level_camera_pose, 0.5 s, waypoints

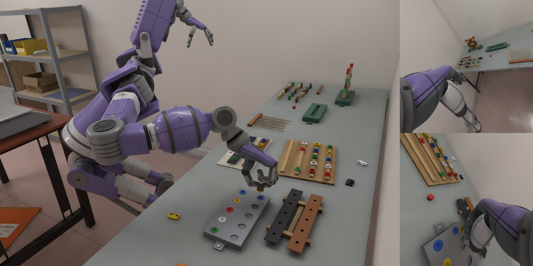R 137 490 650, -3 96 -29, 99 0 -11, 0, tips 18 38 106, 19 52 108, 6 44 69, -10 41 61. L -15 232 1539, 0 100 0, -99 0 -13, 96, tips 15 12 123, 21 -106 124, 4 -106 125, -13 -107 122. Camera 541, -3 43 90, 100 6 0
R534623412497596471599500489000t500500500i500500500m500500500r500500500 L496558635500600500401500487096t500500500i500500500m500500500r500500500

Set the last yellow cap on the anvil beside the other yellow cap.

R529625403496595469599500488000t500503499i500498499
